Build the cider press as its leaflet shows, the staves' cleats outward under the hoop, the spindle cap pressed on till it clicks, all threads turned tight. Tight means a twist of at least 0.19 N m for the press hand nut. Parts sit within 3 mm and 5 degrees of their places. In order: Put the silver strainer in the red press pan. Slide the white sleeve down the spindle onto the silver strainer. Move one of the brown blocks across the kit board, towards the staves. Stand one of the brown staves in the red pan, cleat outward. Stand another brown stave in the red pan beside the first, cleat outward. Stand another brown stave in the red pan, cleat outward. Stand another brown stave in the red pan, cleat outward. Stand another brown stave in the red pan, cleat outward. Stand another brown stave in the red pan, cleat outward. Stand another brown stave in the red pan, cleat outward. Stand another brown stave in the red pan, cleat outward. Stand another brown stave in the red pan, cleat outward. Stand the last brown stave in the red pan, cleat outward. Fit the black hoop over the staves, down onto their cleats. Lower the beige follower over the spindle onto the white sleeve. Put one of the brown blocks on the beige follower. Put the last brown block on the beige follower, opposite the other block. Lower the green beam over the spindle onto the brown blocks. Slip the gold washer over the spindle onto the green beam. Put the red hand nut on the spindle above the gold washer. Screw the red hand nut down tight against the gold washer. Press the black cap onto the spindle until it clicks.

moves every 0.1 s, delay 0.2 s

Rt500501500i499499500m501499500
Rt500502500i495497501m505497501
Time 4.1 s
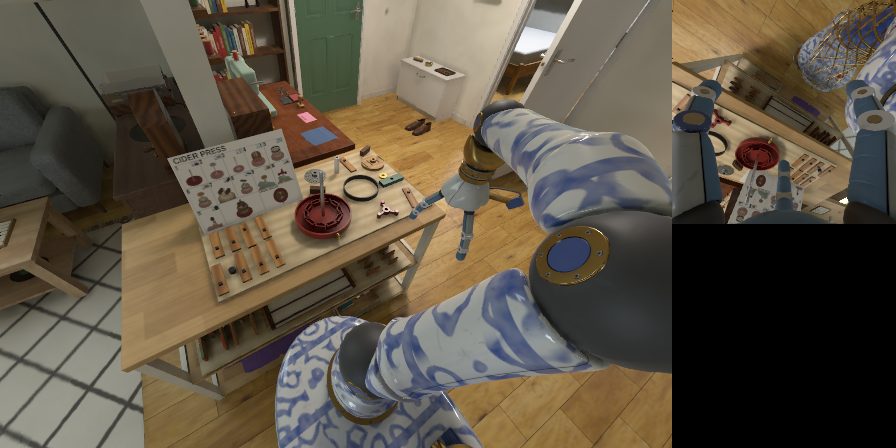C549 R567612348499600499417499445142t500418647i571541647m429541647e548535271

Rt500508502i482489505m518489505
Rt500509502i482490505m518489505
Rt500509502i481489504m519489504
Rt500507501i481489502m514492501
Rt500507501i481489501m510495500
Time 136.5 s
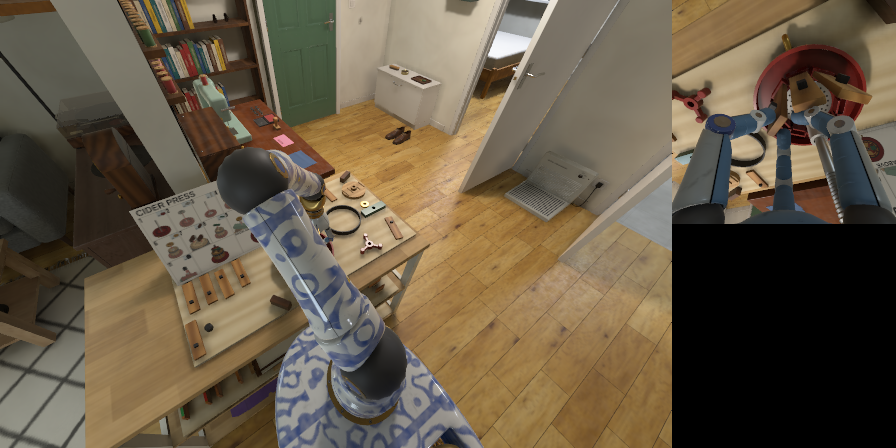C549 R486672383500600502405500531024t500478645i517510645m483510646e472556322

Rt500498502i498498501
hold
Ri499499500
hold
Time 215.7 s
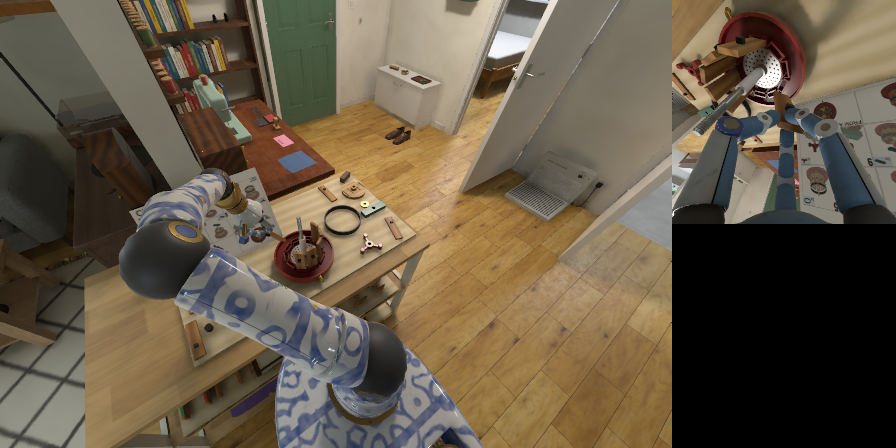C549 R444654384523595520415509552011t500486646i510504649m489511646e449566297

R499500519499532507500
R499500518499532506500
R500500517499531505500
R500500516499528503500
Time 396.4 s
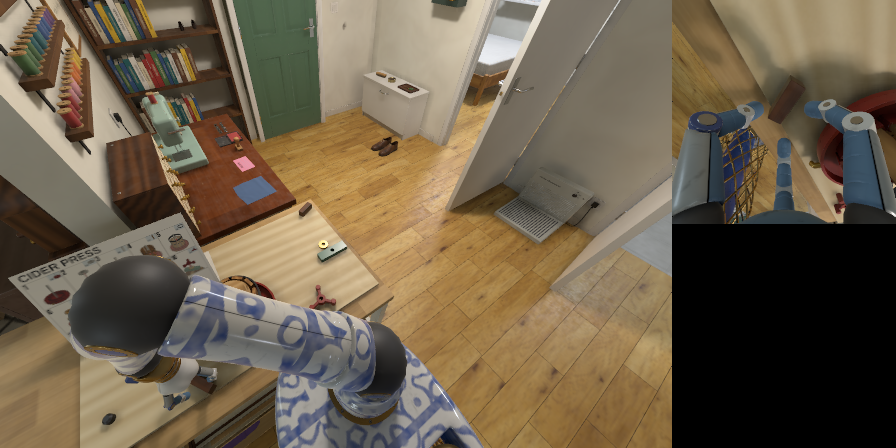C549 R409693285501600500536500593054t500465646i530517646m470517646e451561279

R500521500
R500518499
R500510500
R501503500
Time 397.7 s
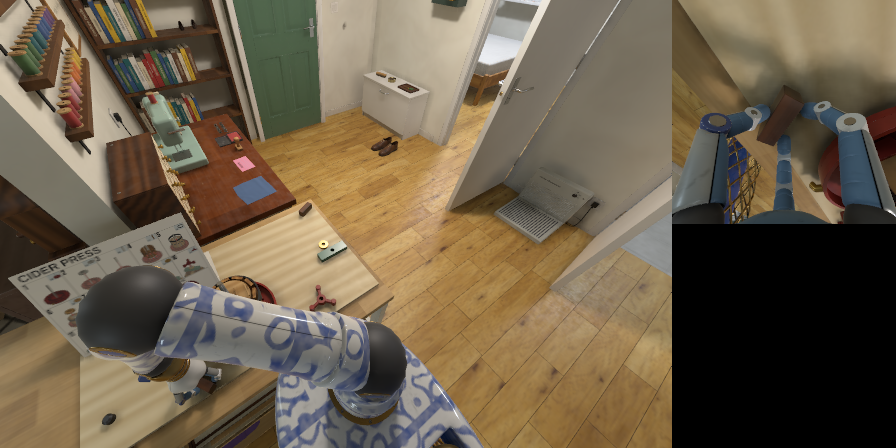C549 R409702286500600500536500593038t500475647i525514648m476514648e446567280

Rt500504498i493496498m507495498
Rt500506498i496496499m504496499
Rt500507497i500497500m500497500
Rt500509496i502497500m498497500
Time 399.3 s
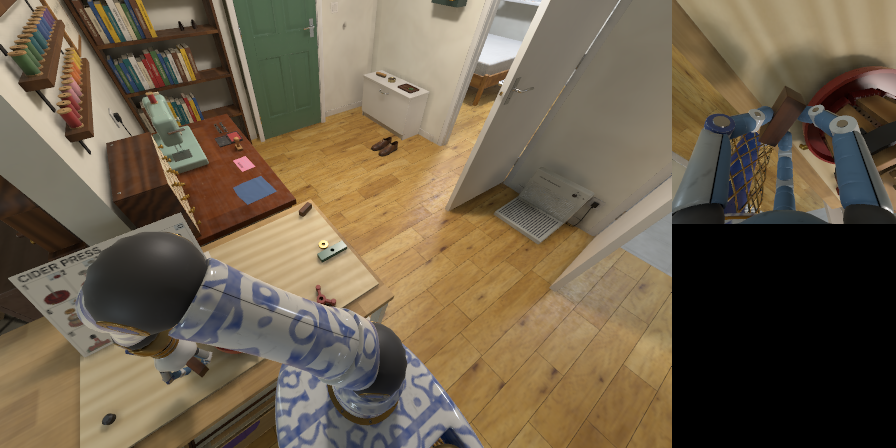C549 R410676296500600500554500584030t500478646i520513648m481513648e462549283

R503458535500518499500
R502471536501515499500
R503484537501514499500
R506498533500511499500
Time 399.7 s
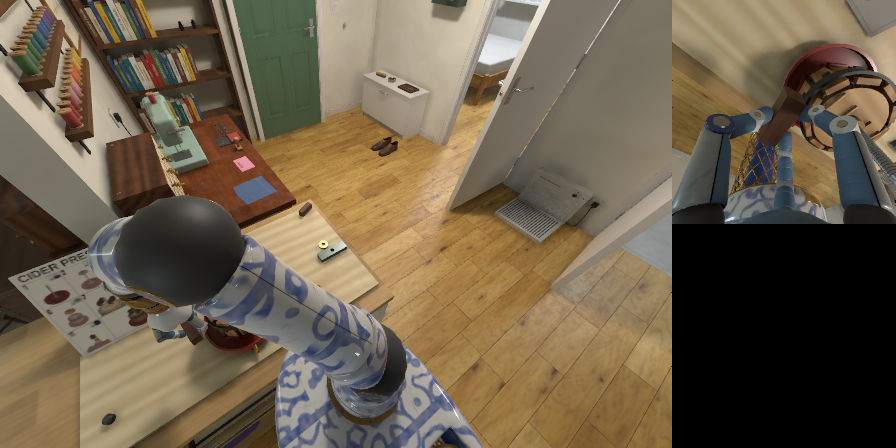C549 R411657311500600499575501566030t500478646i520513648m481513648e470543286

R509506527500507500500
R511511519
R512512512501501500500
R508508505
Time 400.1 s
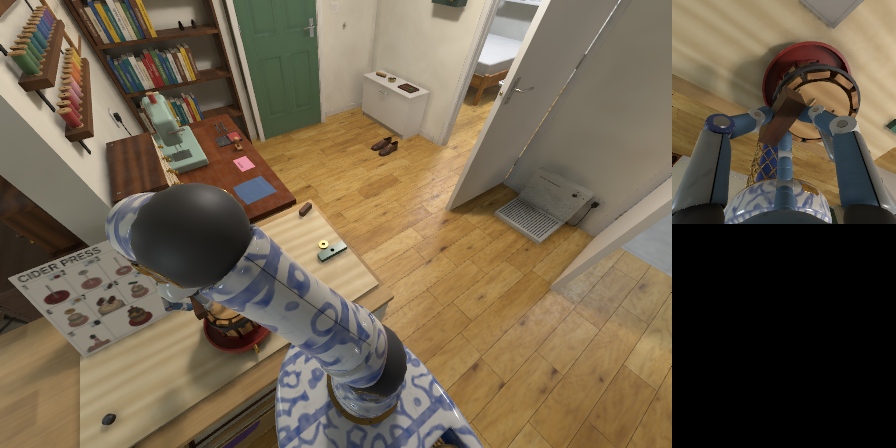C549 R413656323500600499583500556030t500478646i520513648m481513648e469544289

hold
hold
hold
hold
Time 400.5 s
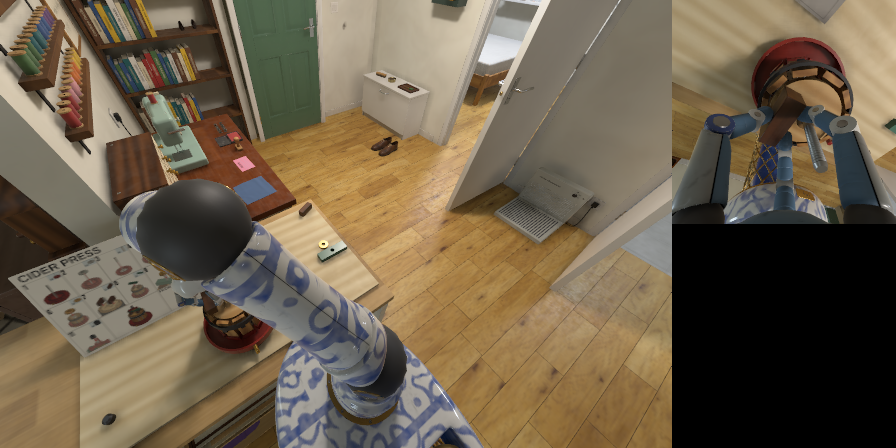C549 R417659326500600500583500555030t500478646i520513648m481513648e469545291

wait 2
R502505502500500497500
R503510504501500495500
R503512504501500495500
R503510502501500497500
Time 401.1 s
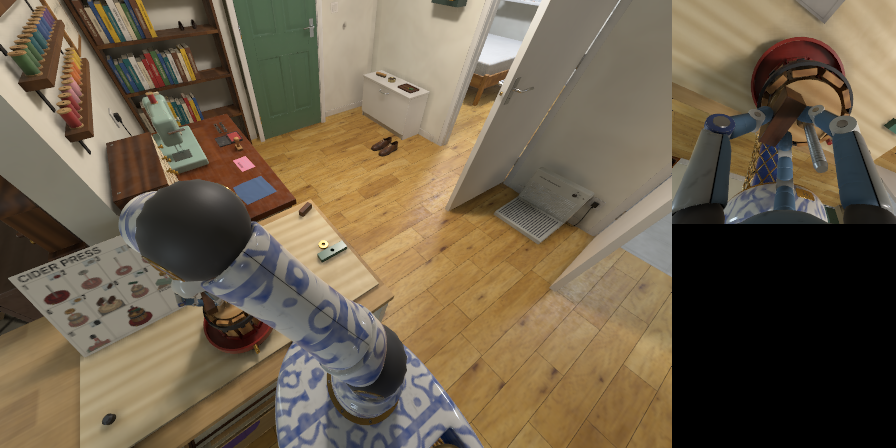C549 R417661327503600500583497555030t500478646i520513648m481513648e466547291

R502508501
R501507500
R500505500
hold
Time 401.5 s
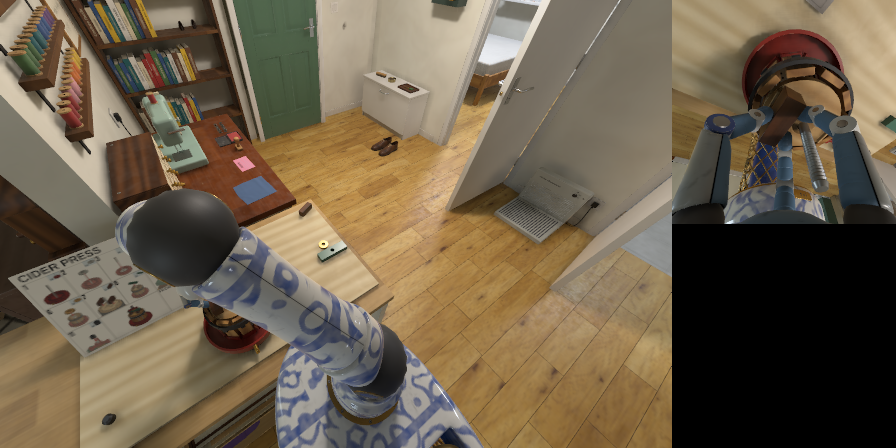C549 R418665327507600502583493555030t500478646i520513648m481513648e464549291

hold
Rt500492500i505503500m495503500
Rt500494498i504502499m496502499
Ri504502499m496502499
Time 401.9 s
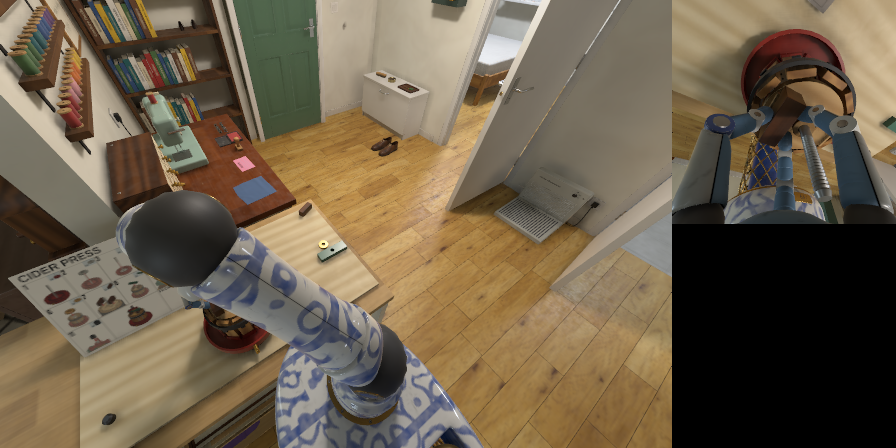C549 R418666327507600502583493555031t500478646i520513648m480513648e463549291

R500500500500500499500t500492500i505502499m495502499
Rt500494502i506502500m494502500
Rm495502500
Ri503501500
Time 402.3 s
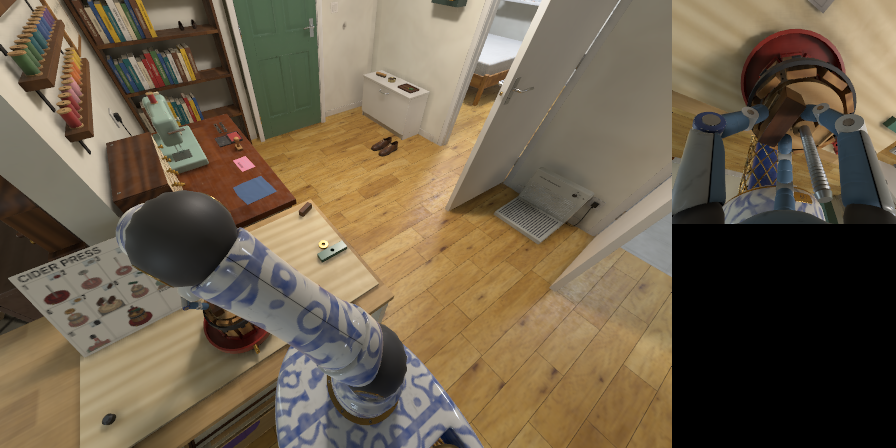C549 R418666327507600502583493555045t500468645i525516647m475516647e463549291

hold
hold
R501488500t500499500i501500499m499500499
R501474500
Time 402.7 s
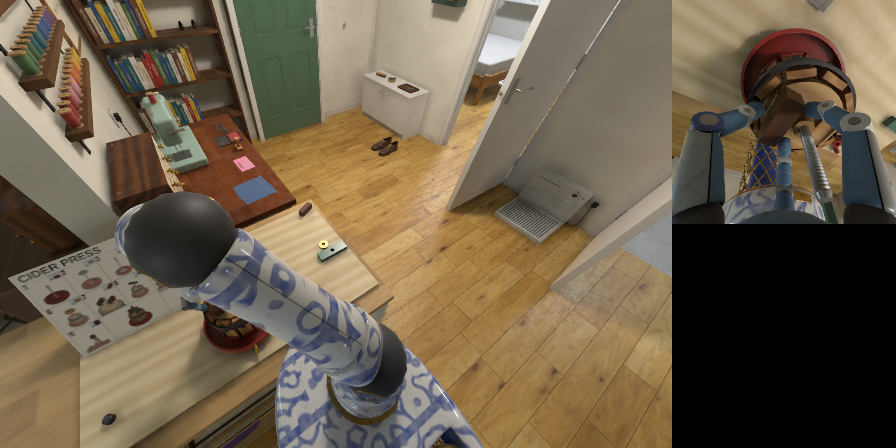C549 R418666327508600502583493555052t500466647i529517647m471517647e463549291

R500457500502503501500i501500500
R500445501503506502500m499500500
R502440503503508502500
R505443508503509501500
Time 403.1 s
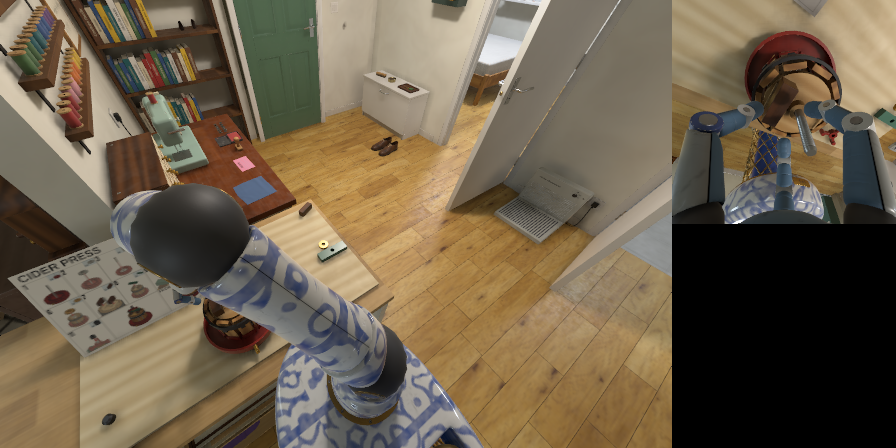C549 R418650328506600504585493552054t500465647i530517647m470517646e472542288

R508455519503510501500
R513468530503510501500
R519483544504510502500
R523492554504510502500
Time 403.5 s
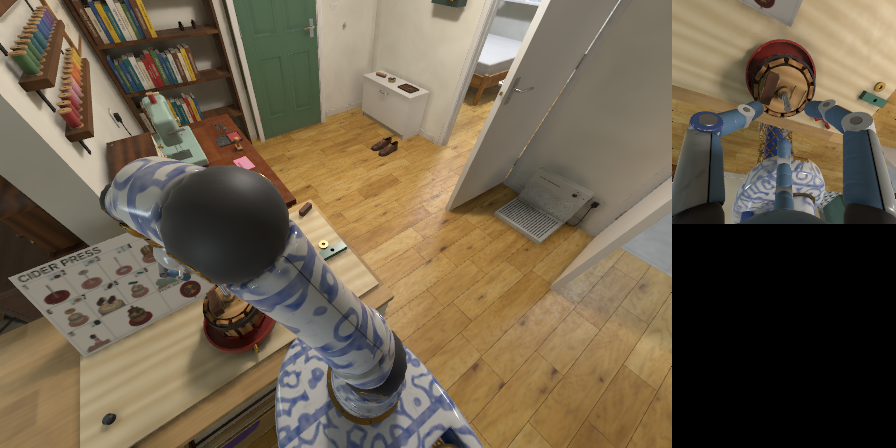C549 R421631333504600507591494541054t500465647i530517647m470517646e480538287

R525498560504509502500
R526500562504509502500
R525500561504510503500
R526500560504510503500
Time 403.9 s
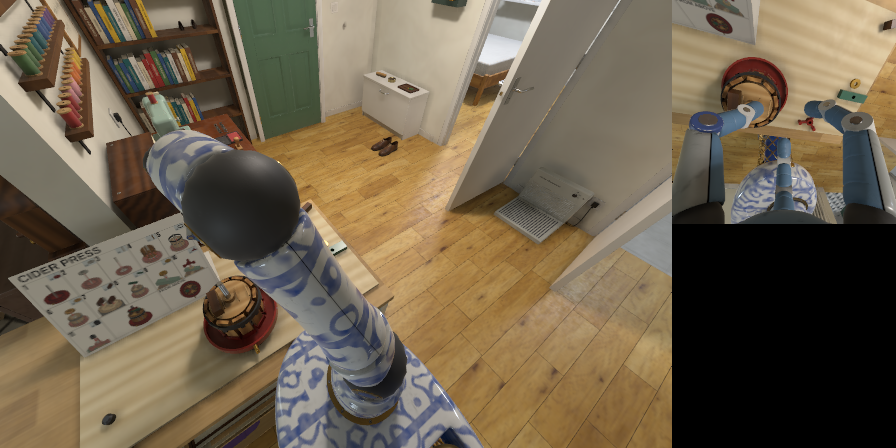C549 R430628356502599512596495527054t500465647i530517647m470517646e481538292

R526500561504509503500
R526500562504509504500
R526500562504510504500
R526502562504510504500
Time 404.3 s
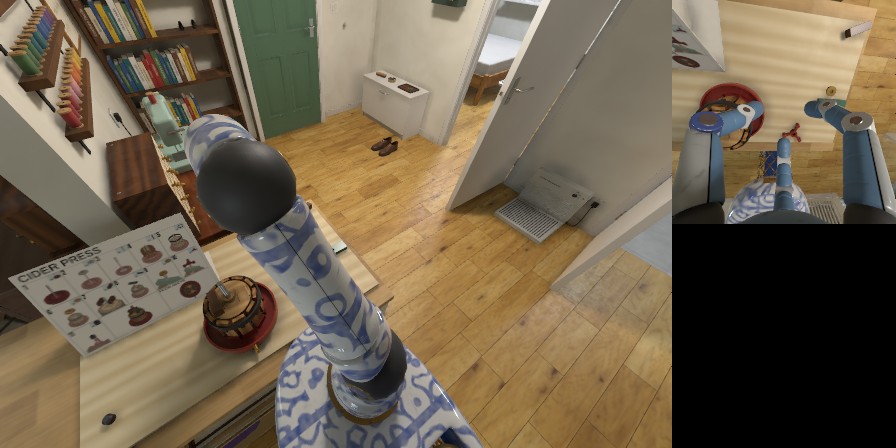C549 R442628385499599517599499512054t500465647i530517647m470517646e479543305

R525507560504510504500
R525513559504510504500
R523522556504510505500
R521532552504511505500
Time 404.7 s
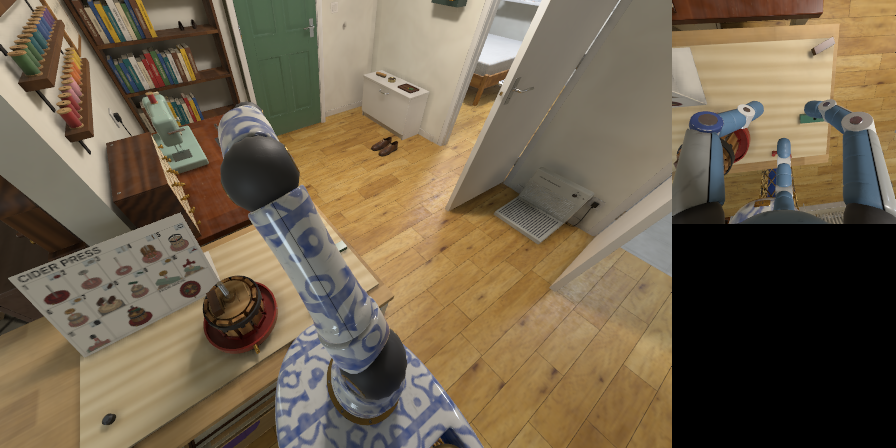C549 R453631411497598521600504497054t500465647i530517647m470517646e477552321

R519542546504511506500
R516550539504511506500
R512556532504510505500
R509560527504510505500
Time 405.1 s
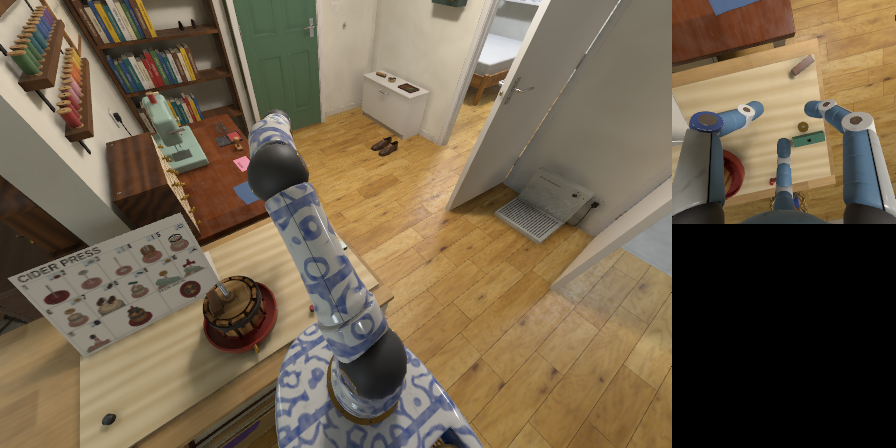C549 R461647430494596526598511481054t500465647i530517647m470517646e479565337

R509562524504509506500
R509562522504509506500
R508559521504509505500
R507555519503508505500
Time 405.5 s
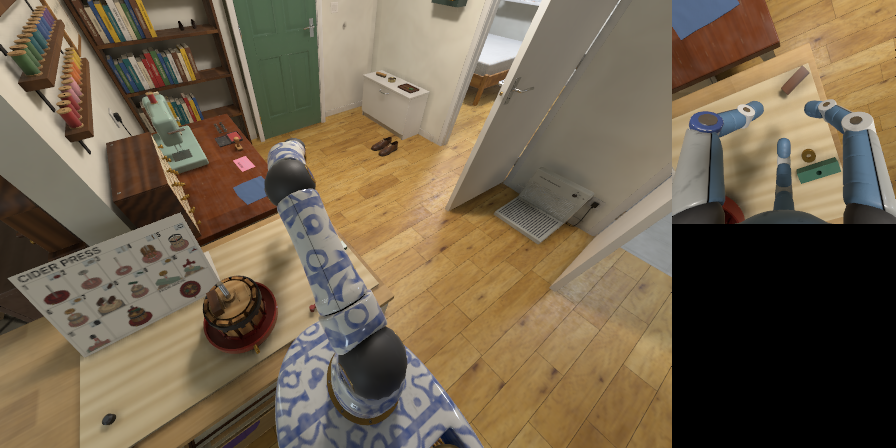C549 R465670440492595530594518470054t500465647i530517647m470517646e479577345

R505544515503506504500
R504530511502504503500
R501516505502503502500
R499506501501501501500
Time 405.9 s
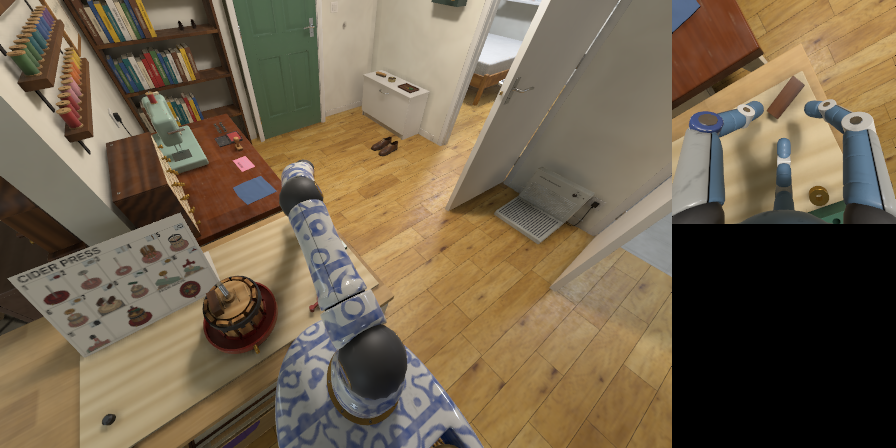C549 R468690448490593534589524461054t500465647i530517647m470517646e482594353

hold
hold
hold
hold
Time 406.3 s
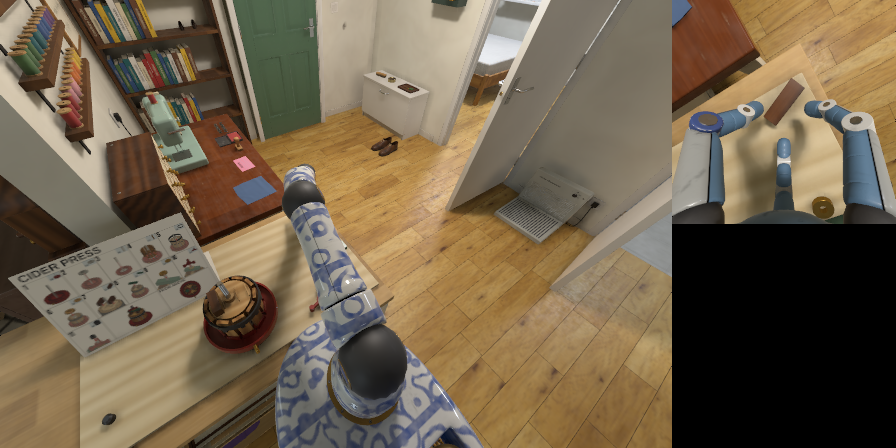C549 R469693449489593535588525460054t500465647i530517647m470517646e483598355

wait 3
R501505503500504501500
R502511507499507502500
R502515508499507502500
R501517508500505502500
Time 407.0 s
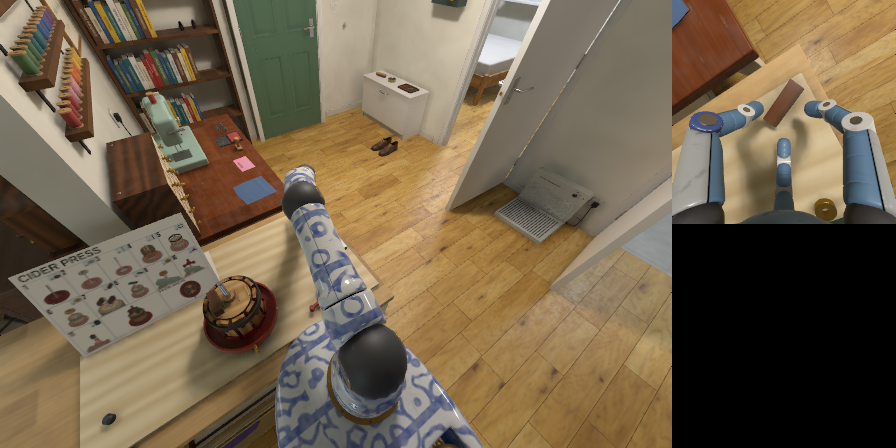C549 R469695450490593535586526456054t500465647i530517647m470517646e483601355

R500515507
R500514506
R500508503500500500500
hold
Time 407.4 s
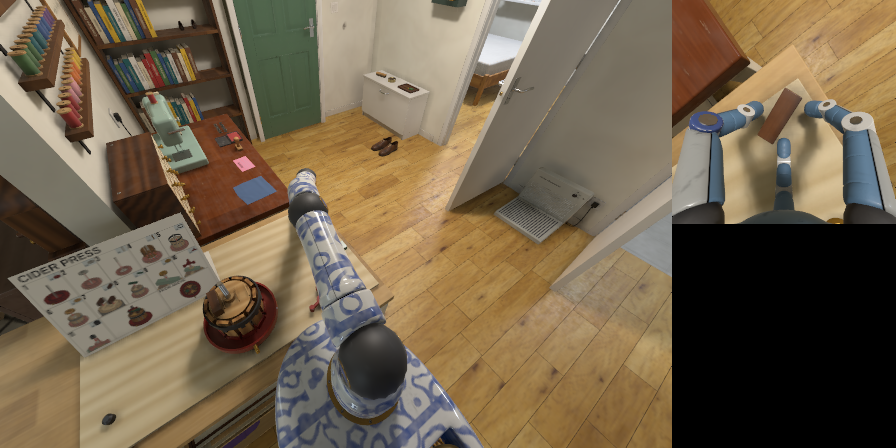C549 R469701453490593535583527452054t500465647i530517647m470517646e485610357

hold
hold
Rt500506501i496498501m503498501
Rt500505501i497498501
Rt500506500i497498501
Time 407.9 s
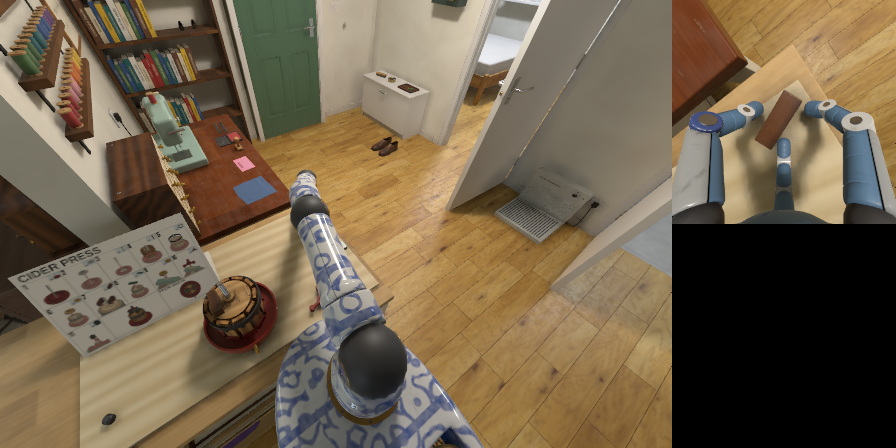C549 R469702453490593535583527452052t500466647i530517647m470517647e485611357

Rt500507499i496498500m503498501
Rt500507499i496498500m504498501
R500500500i495498500
Rt500505500i495497500m505497500
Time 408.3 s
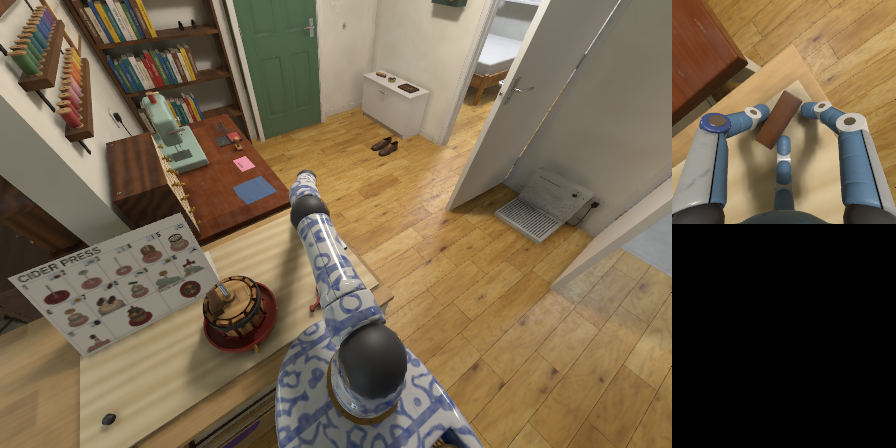C549 R469702453490593535583527452042t500474647i526515648m473515648e485611357

Rt500506500i495497500m506496499
Rt500508499i495496499
Rt500509497i495496498m503497499
Rt500508496i497496498m501497499
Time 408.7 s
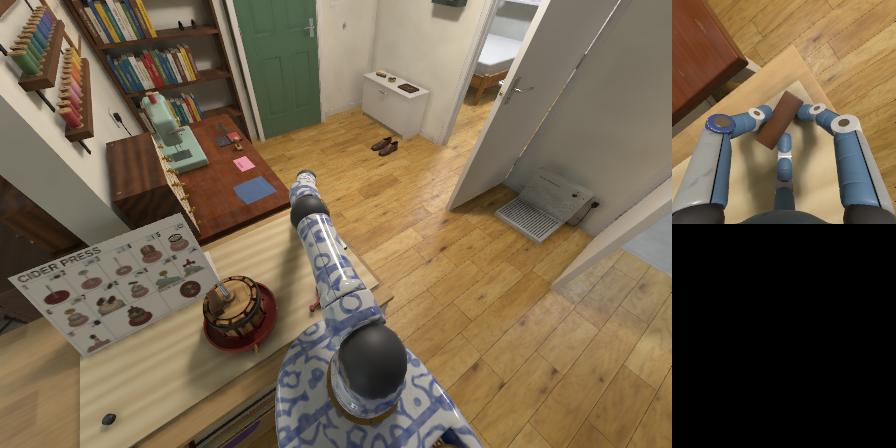C549 R469702453490593535583527452035t500476648i521513648m478514648e485611357

Rt500506496i498496499m500497499
R500500499i499496499
R498497493
R495495484
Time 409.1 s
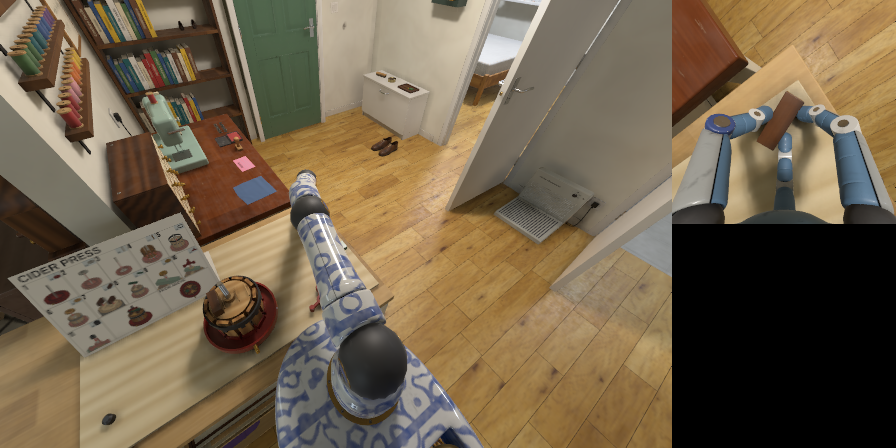C549 R469702453490593535583527452033t500477646i520514648m478515648e485611357

R492495475
R489496467
R486498457
R484499449
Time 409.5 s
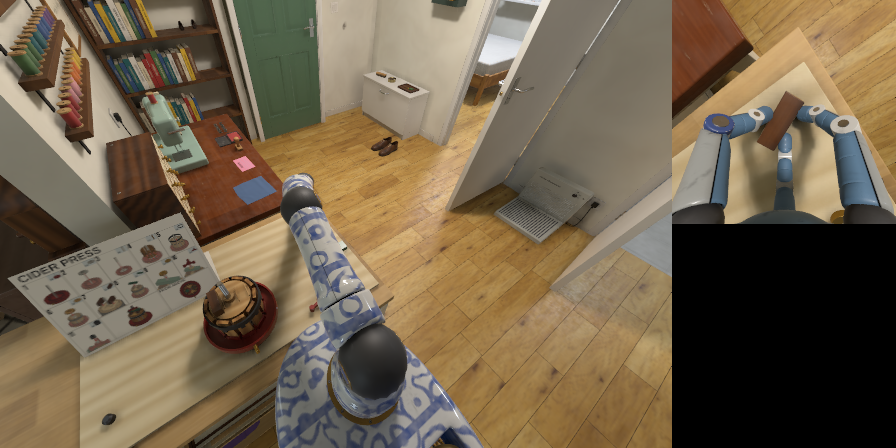C549 R467701446490593536583528452033t500477646i520514648m477515648e481602355

R484500449
R486501455
R490502467
R493503477
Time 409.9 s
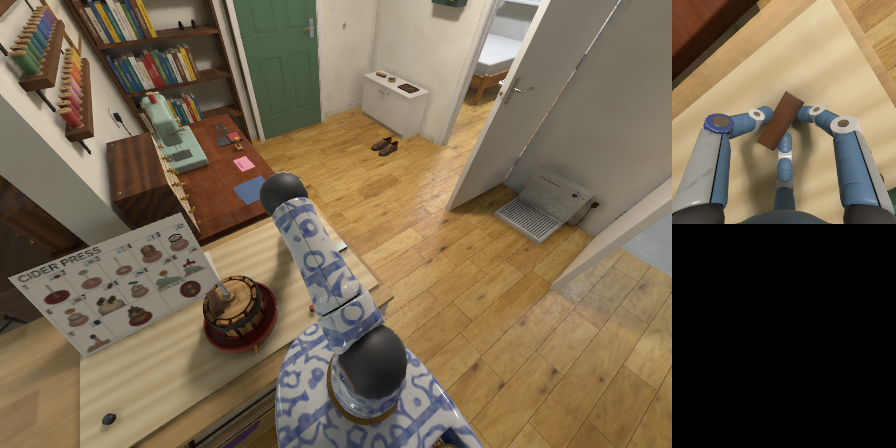C549 R460700425490593536583528452033t500477646i520514648m477515648e475586347

R495505484
R496506488
R498504492
hold
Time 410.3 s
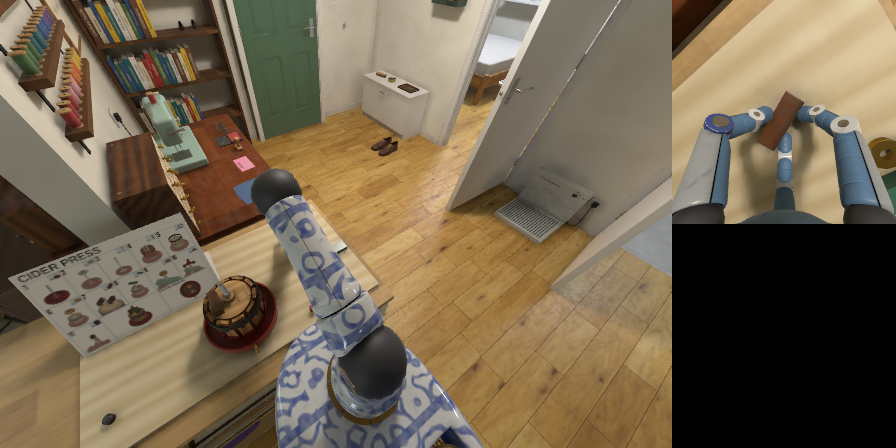C549 R457702416490593536583527452033t500477646i520513648m478515648e472580343

hold
hold
R500502500
R500503500
hold
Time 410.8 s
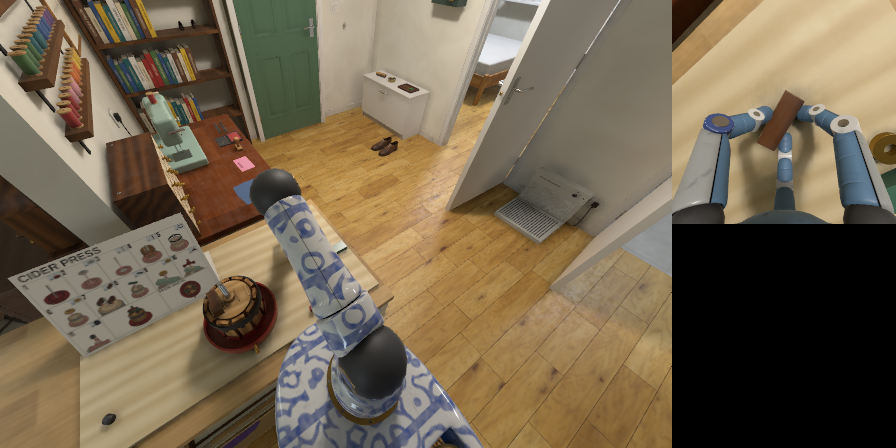C549 R457702415490593536583527452033t500477646i521513648m478514648e472580343

hold
R500502500
hold
Rt500495500i503502500m496502500
Rt500496498i503502499m497502499
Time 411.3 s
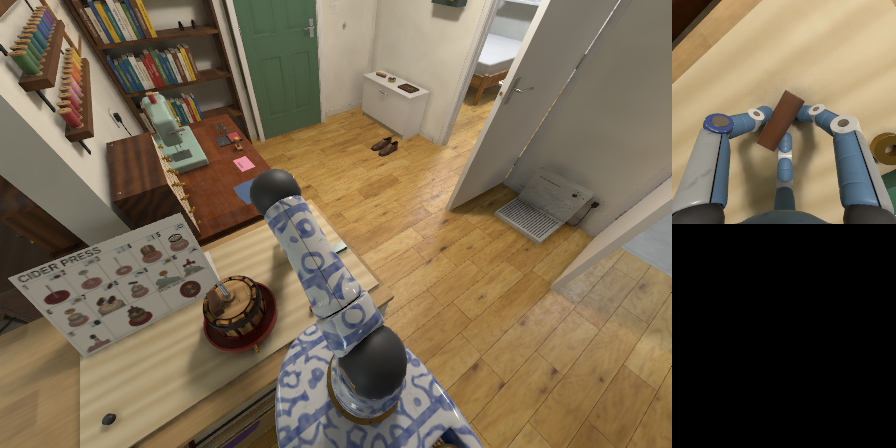C549 R457703415490593536583527452033t500477646i520513648m479514647e472581343

Rt500496498
Rt500494500i504502500m496502500
Rt500492502i505503501m494503501
Rt500494502i506503501
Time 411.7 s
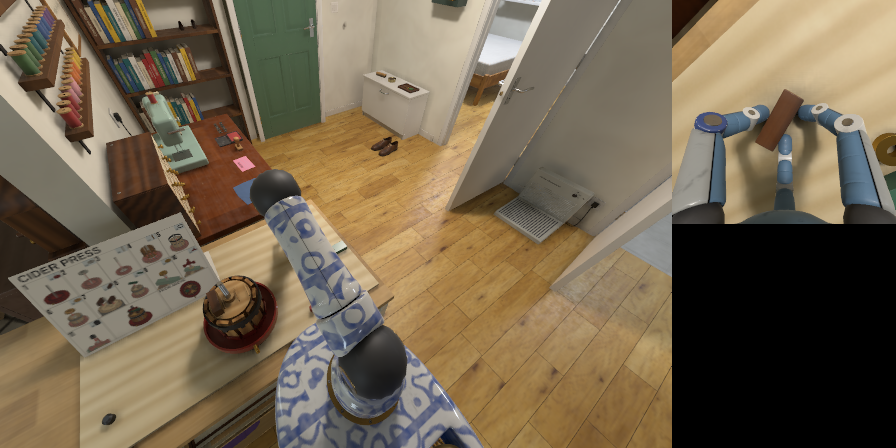C549 R457703414490593535583527452040t500472645i523514647m476516647e472581343

Rm494503501
Ri503502500m494503501
Ri502501500m493504501
hold
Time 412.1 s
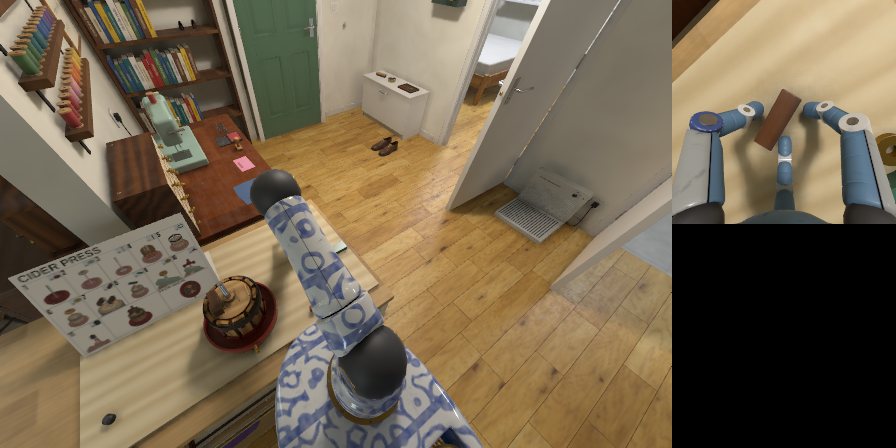C549 R457703415490593535583527452052t500465647i529518648m472517647e472581343

Rm493504502
Rm493504501
Rm493505501
R500501499499500500500m492505502
R500501500496500499500
R499500501493500498500m493505502
R499500501491499497500
R500499501490499497500m495504501
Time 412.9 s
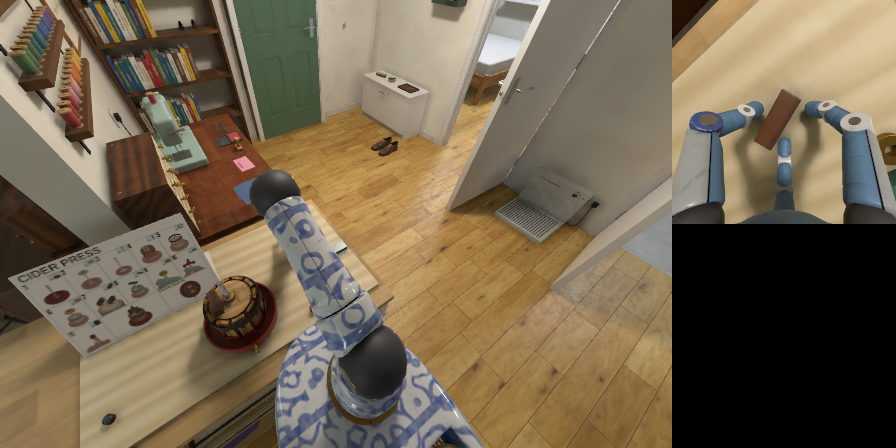C549 R457703415491594532584525451054t500465647i530518648m470519648e470582342

R500499502489499497500m498502500
R500498503489499497500m503498499
R500498502490500497500m504496499
R500498502490500497500i501500499m503496499
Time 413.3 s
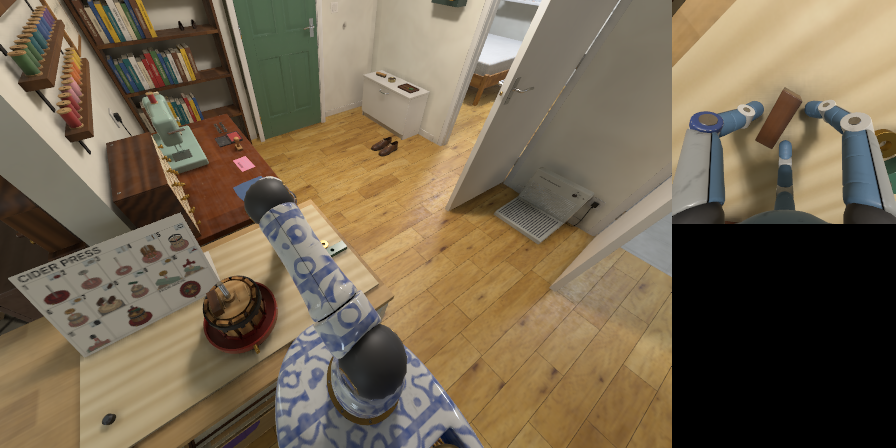C549 R457703415494598519585515449058t500465647i530518648m465523649e468587343

R499499502490499497500t500499500
R500499502491499497500m501499499
hold
hold
